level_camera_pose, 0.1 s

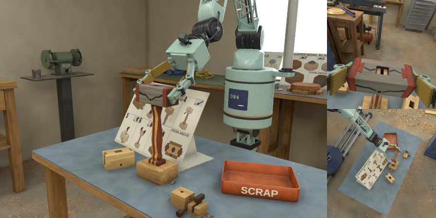R -28 178 941, -56 57 -60, -74 0 68, 137. Base. Camera 463, 0 23 97, 100 0 0
R493545485444557440426500568137 B500500500

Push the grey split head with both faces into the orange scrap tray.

R493536485445557440426500568126
